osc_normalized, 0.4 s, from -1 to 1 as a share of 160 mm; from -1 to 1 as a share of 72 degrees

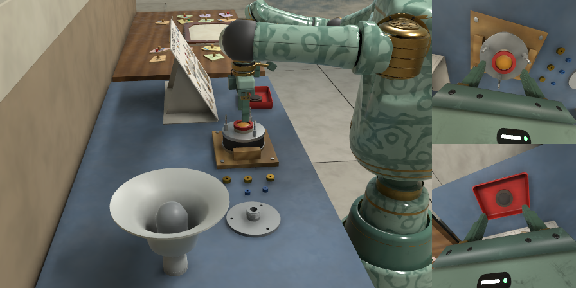R 536 -340 125, 0 0 -100, -35 94 0, 75. L 462 37 129, 0 -1 -100, -43 90 -1, 75. Base. Camera 86 1215 688, 32 -82 -47, -93 -36 -1

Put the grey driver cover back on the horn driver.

[0.000, 0.000, 0.000, 0.000, 0.000, 0.000, -0.37, -0.170, 0.413, 0.195, 0.000, 0.000, 0.000, 0.12, 0.000, 0.000, 0.000]
